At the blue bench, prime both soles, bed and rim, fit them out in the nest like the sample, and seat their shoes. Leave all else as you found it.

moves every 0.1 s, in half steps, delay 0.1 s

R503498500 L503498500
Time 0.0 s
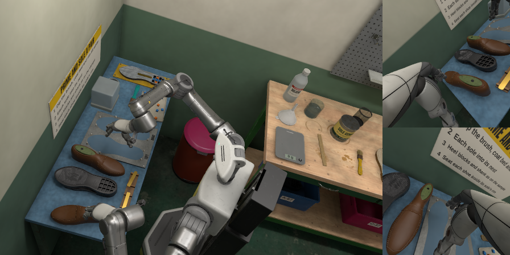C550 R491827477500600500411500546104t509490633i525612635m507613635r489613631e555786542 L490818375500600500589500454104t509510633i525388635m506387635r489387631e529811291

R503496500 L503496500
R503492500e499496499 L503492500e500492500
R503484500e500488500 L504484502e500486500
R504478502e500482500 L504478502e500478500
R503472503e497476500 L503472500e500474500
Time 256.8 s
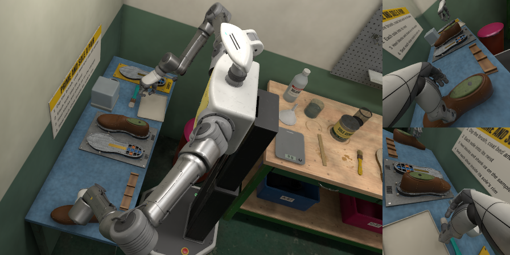C550 R517833562500600500413500451006t517534622i519567623m507547580r489543572e590730622 L472838396500600500511500401069t512492634i525407635m506406636r489406631e516725329

Le532542487
Le539548486
Le539550489
Le543554490
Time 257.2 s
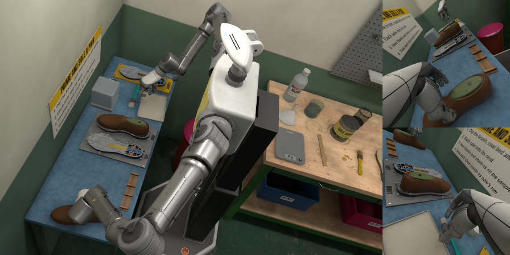C550 R517833562500600500413500451006t517534622i519567623m507547580r489543572e590730622 L472838396500600500511500401069t512492634i525407635m506406636r489406631e524734326

Le541558494
Le541558497
Le542564501
Le545570507
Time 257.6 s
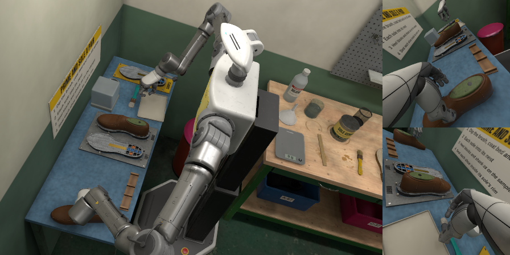C550 R517833562500600500413500451006t517534622i519567623m507547580r489543572e590730622 L472838396500600500511500401069t512492634i525407635m506406636r489406631e534746325

Le545574513
Le545580521
Le544586530
Le543588537
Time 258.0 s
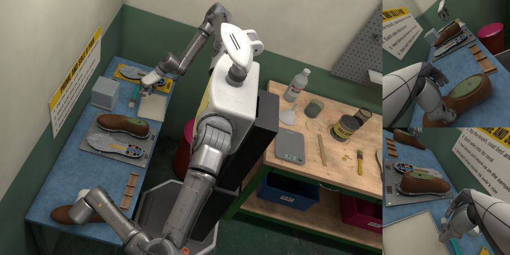C550 R517833562500600500413500451006t517534622i519567623m507547580r489543572e590730622 L472838396500600501511501401069t512492634i525407635m506406636r489406631e544763328

Le531572536
hold
hold
hold
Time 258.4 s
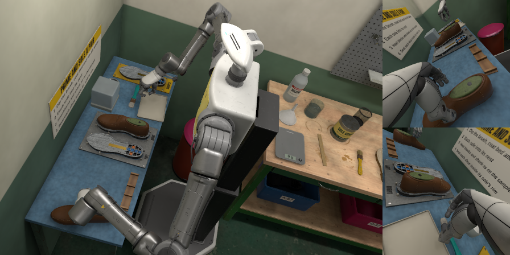C550 R517833562500600500413500451006t517534622i519567623m507547580r489543572e590730622 L472838396500600500512500401069t512492634i525407635m506406636r489406631e549772333

L500516500499502501500
L501534501
L501540501
L501538501
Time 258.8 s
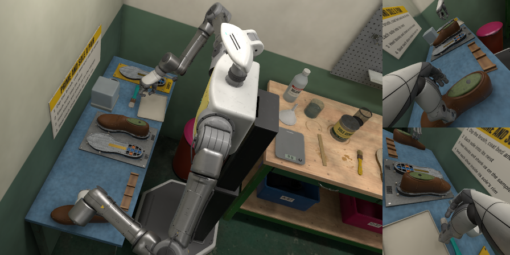C550 R517833562500600500413500451006t517534622i519567623m507547580r489543572e590730622 L472844396500600500511500401069t512492634i525407635m506406636r489406631e549775335

L501536499
L503532500500500500500
L503520500
hold
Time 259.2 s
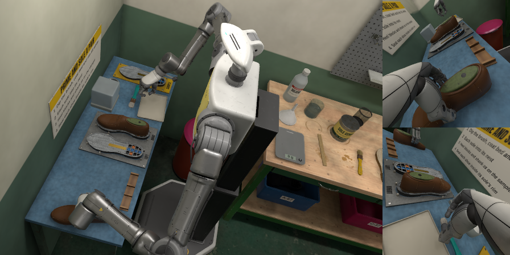C550 R517833562500600500413500451006t517534622i519567623m507547580r489543572e590730622 L472851396500600500511500401069t512492634i525407635m506406636r489406631e548777337

hold
Lt500498500i500502500m500502500r500502500
Lt501495500i500505500m500505500r500505500
Lt501495500i500505500m500505500
Lt501495500i500505500m500505500r500505500
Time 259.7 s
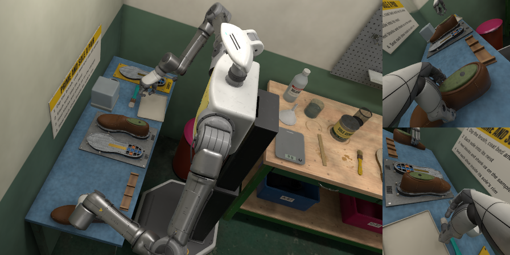C550 R517833562500600500413500451006t517534622i519567623m507547580r489543572e590730622 L472851396500600500511500401061t512488634i525411635m506411636r489410631e548777337

Lt501496500i500505500m500505500r500505500
Lt501496500i500505500m500505500r500505500
Lt500501500i500505500m500506500r500505500
Li500505500m500506500r500505500
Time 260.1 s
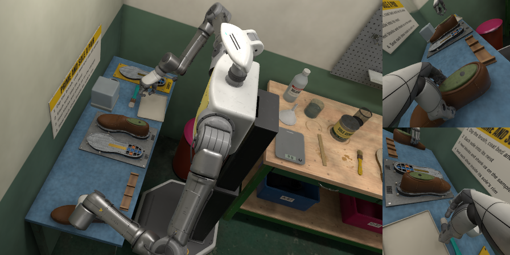C550 R517833562500600500413500451006t517534622i519567623m507547580r489543572e590730622 L472851396500600500511500401052t513486634i525417635m506417636r489415631e548777337

Li500505500m500506500r499500500
Lt500498500i501500500m500501499r499500500
Lt501480498i499508499m500504499r500503499
Lt503463492i499517496m500509497r500505499
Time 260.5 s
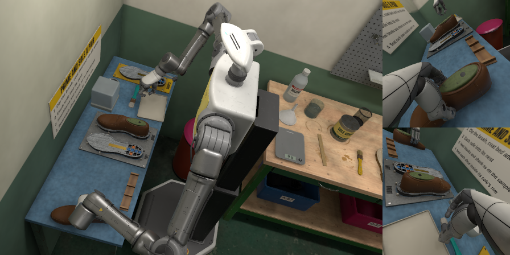C550 R517833562500600500413500451006t517534622i519567623m507547580r489543572e590730622 L472851396500600500511500401048t513484634i525420635m506420635r488417631e548777337

L501498499t505453485i498525493m500514496r500507499
L500488500t504455485
L501474501t505455484i497528491m499517495r500507499
L501452501t504457485r500508499
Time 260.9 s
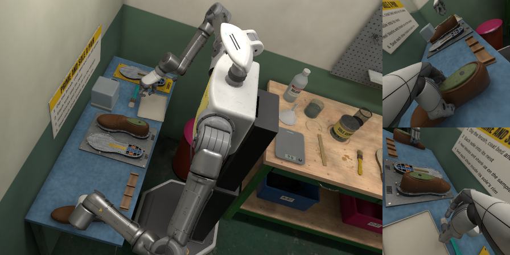C550 R517834562500600500413500451006t517534622i519567623m507547580r489543572e590730622 L472850396500600500511500401041t514479633i525422635m507422635r488419631e548777336

L504440507500502500500t504458485
L509448536500504500500t504457485m500515495r501507499e493498501
L513468564500506500500t504457484r501507499e490518518
L517484583500506503500t504456484e485528528
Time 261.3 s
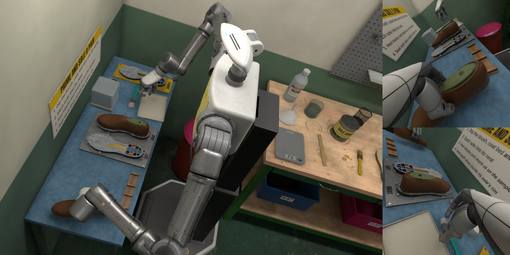C550 R517833562500600500413500451006t517534622i519567623m507547580r489543572e590730622 L474840406500600499507499400040t514480634i524424635m506424635r489421631e547776336

L520492591500508503500t503456484
L523494591501508501500t503456484
L523494591501508501500t503456484
L523494591501508501500t503456484r500507498
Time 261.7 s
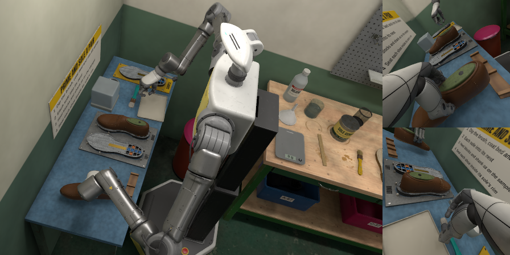C550 R517833562500600500413500451006t517534622i519567623m507547580r489543572e590730622 L478840423499600499502499400040t514480634i524424635m506424635r489422631e543783344

L520494591501508501500t503456484
L520492591501508501500t503456484
L520492591501508501500t503456484e478536559
L521494590501508501500t502456484i499525492
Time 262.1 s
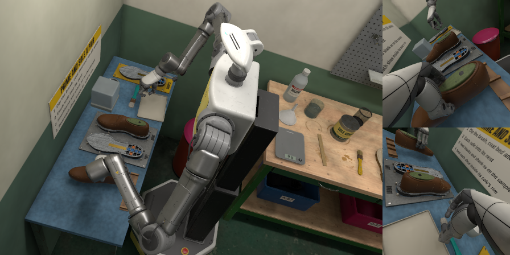C550 R517834563500600500413500451006t517534622i519567623m507547580r489543572e590730622 L482840446498600499495499400040t514480634i524424635m506424635r489422631e538790355

L521494590501508501500t502456484r500506499
L521492590501508501500t502456484
L521492590501508501500t502456484i497524492
L521494590501508501500t502456484
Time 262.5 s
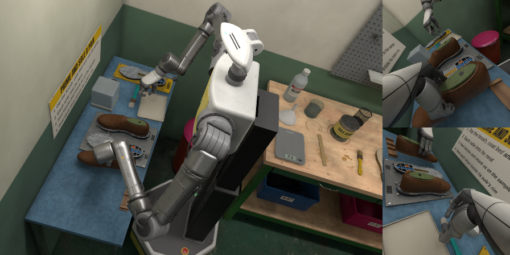C550 R517834563500600500413500451006t517534622i519567623m507547580r489543572e590730622 L486839464498600499490499401039t514480634i526424635m506424635r489421631e533796369

L521494587501508501500t502456484e481524573
L521492587501508501500t502456484
L521492584503508503500t502456484
L515502560t502456484r500507498
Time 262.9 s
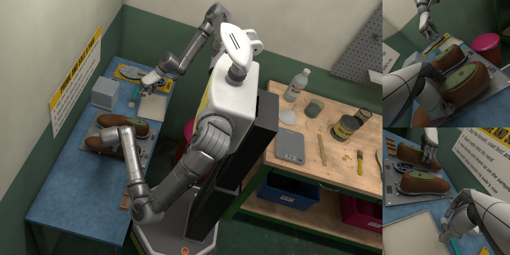C550 R517834563500600500413500451006t517534622i519567623m507547580r489543572e590730622 L490839483497600500484499401040t514480634i526424635m506424635r489422631e529801385

L510508534501502501500t502456484
L505504511t502456484m500513495
Lt502456484
Lt502456484
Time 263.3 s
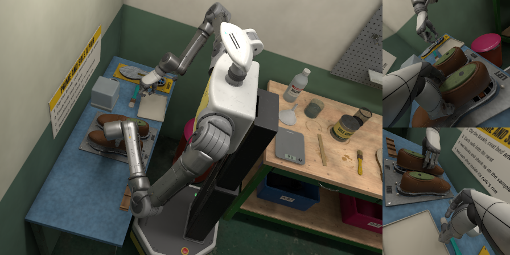C550 R517834563500600500413500451006t517534622i519567623m507547580r489543572e590730622 L491841488497600500483499401040t514480634i526424635m507424635r489422631e528802389

Lt501456484
L501496499t501456484
L503504497t501456484
L502510496t501456484
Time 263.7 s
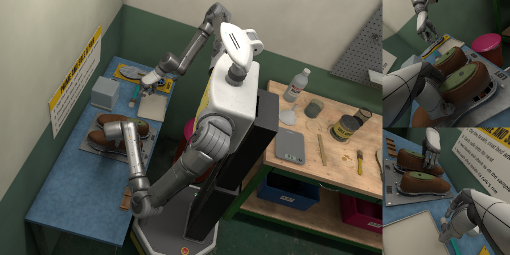C550 R517834563500600500413500451006t517534622i519567623m507547580r489543572e590730622 L491842488497600500483500401040t514480634i526424635m507424635r489422631e529802389

L500512494t501456484
L502508496t501456484
L503506497t501456484
L503506497t501456484
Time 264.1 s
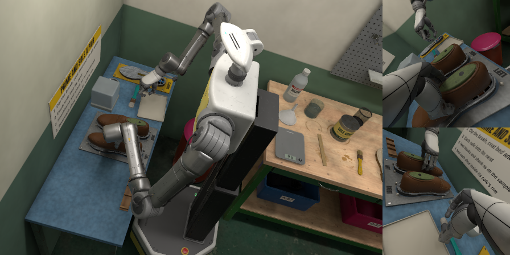C550 R517834563500600500413500451006t517534622i519567623m507547580r489543572e590730622 L491845488497600500483500401040t514480634i526424635m507424635r489422631e529802388

L503508497t501456483
L503510497t501456483
L503510497t501456484
Lt501456484
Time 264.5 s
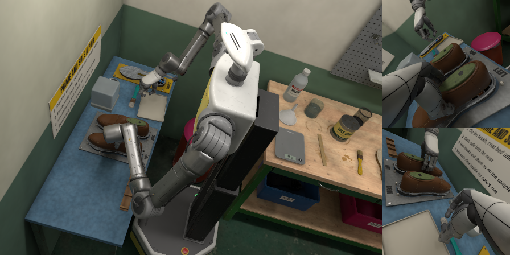C550 R517834563500600500413500451006t517534622i519567623m507547580r489543572e590730622 L491845488496600500483500401039t514480634i526424635m507424635r489422631e530802389

Lt501456484
Lt501456484
L502508496t500466490i498518495m499510497r500505499
L502502496t499488498i499506499m500503499r500502500
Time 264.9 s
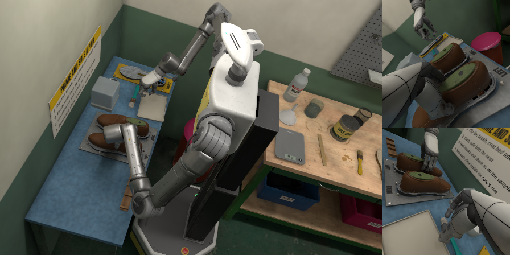C550 R517834563500600500413500451006t517534622i519567623m507547580r489543572e590730622 L491846488496600500483500401040t514480634i526424635m507424635r489421631e530802389

L502496496t500501500i500499500m500499500r500499500
L502494496
Lr500499500
Lt500499500i500500499m500500499
